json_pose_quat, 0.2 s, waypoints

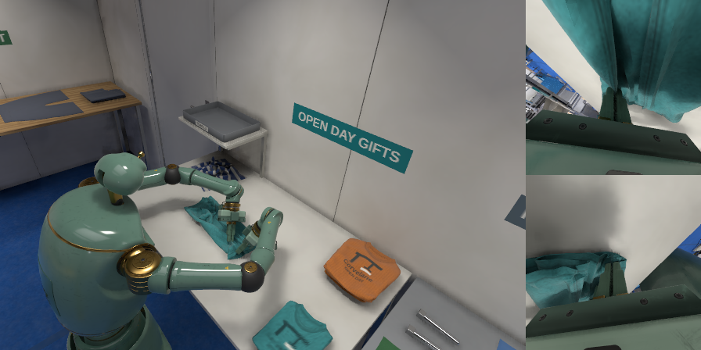R 512 -207 35, -50 32 -80, -80 -52 29, 2. L 516 -137 39, -44 -50 -75, 89 -36 -28, 2. Base. Camera -7 -887 997, 56 61 -56, 76 -65 5
{"right": {"position": [0.512, -0.207, 0.035], "rotation": [0.011, -0.815, 0.488, 0.312], "gripper": 0.002}, "left": {"position": [0.516, -0.137, 0.039], "rotation": [0.073, 0.747, 0.561, -0.349], "gripper": 0.002}, "base": [0.000, 0.000, 0.000]}

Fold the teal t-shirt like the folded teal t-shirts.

{"right": {"position": [0.519, -0.208, 0.031], "rotation": [0.010, -0.805, 0.493, 0.331], "gripper": 0.000}, "left": {"position": [0.516, -0.137, 0.034], "rotation": [0.073, 0.748, 0.560, -0.349], "gripper": 0.000}}
